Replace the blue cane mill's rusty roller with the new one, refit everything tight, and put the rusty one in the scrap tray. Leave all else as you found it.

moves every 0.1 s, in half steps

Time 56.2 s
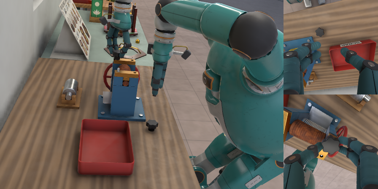C526 R493597532500600500433500574030t500477644i512524646m488523646e520541601 L525600474500600501491501400042t500530646i512471646m488471646e564538410

R498498500500394500500t500527488 L451450488498464500500
R498498500500390500500t500526489i500478493e493516502 L469468492500478500500
R500498500500390500500i500479493m500479493 L485486494500490500500
R500498500500390500500
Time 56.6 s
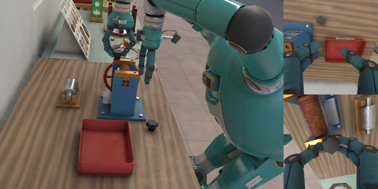C526 R493597532500600500401500512030t500477644i512524646m488523646e518545602 L517592473500600500510500400042t500530646i512471646m488471646e562536412

R500498498500390500500t500525489e494516501
R500498498500390500500
R500498498500390500500
R502498499500390500500t500524490i500480493m500480493e494512499
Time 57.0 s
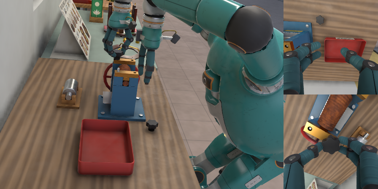C526 R493597532500600500431500428030t500477644i512524646m488523646e517549602 L517592472500600500510500401042t500530646i512471646m488471646e562536412

R502500499500390500500
R504500499500388500500
R504498499500390500500
R504498499500390500500e496512499
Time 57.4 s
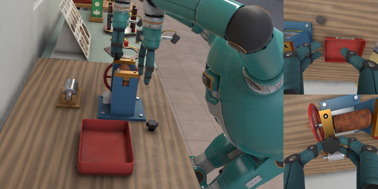C526 R492597532500600500506500400030t500477644i512524646m488523646e515553602 L517592472500600500510500401042t500530646i512471646m488471646e562536412

R504500499502390500500
R504498501502388500500 L502498500
R504498501500388500500e496512499
R505500503500390500500
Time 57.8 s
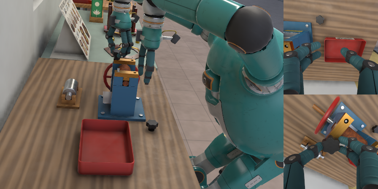C526 R492597532500600500578500437030t500476644i512524646m488523646e514556601 L517592472500600500510500400042t500530646i512471646m488471646e562536412

R505500503501390502500
R503500503502390500500e500504502
R503500503502390500500e503490503
R503500505500390500500t500519494i500485496m500485496e502492500
